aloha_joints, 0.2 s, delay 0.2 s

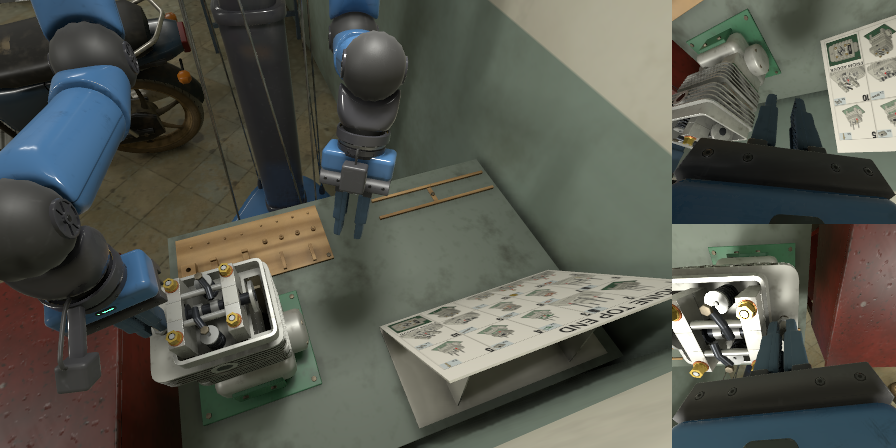R joints -8 36 71 0 -107 170, 634 -141 275, 0 0 -100, 31 -95 0, 8. L joints -7 5 114 7 -95 -14, 528 137 276, 39 -16 -91, 38 92 0, 20. Torso joints 817. Base. Camera 803 72 714, -54 9 -84, 15 99 1
[-0.118, 0.087, 1.998, 0.116, -1.663, -0.241, 0.21, -0.132, 0.633, 1.232, 0.004, -1.866, 2.962, 0.09, 0.817, 0.000, 0.000, 0.000]

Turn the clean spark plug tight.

[-0.117, 0.088, 1.997, 0.116, -1.663, -0.241, 0.21, -0.132, 0.632, 1.232, 0.004, -1.865, 2.962, 0.25, 0.817, 0.000, 0.000, 0.000]
